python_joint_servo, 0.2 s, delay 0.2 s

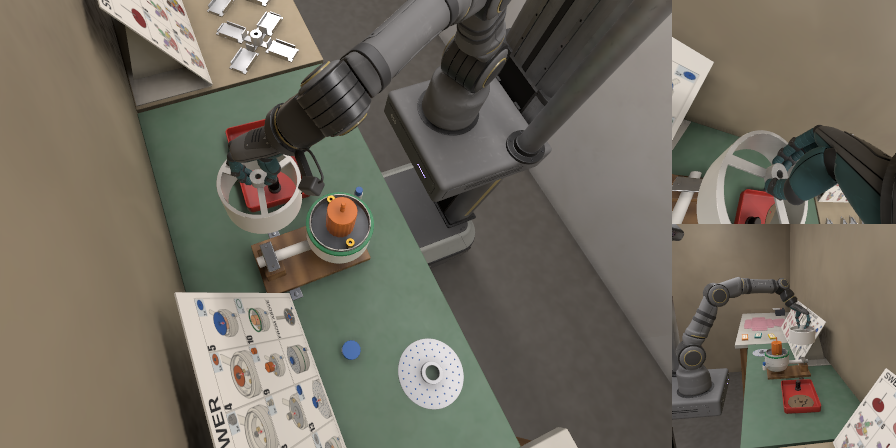R joints -24 21 3 72 -35 68 66, 552 148 281, 1 0 -100, 85 -52 1, 17, tips 13 23 105, 19 52 106, 5 54 106. Torso joints 501. Base. Camera 575 450 804, -19 -33 -92, -93 37 5
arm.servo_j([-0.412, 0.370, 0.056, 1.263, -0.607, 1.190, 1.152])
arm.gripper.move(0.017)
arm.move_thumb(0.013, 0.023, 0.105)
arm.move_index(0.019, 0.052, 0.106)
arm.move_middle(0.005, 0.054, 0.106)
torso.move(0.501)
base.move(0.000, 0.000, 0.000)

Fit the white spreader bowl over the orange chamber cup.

arm.servo_j([-0.546, 0.092, 0.141, 1.517, -0.616, 1.285, 1.245])
arm.gripper.move(0.002)
arm.move_thumb(0.015, 0.043, 0.098)
arm.move_index(0.018, 0.042, 0.102)
arm.move_middle(0.005, 0.043, 0.101)
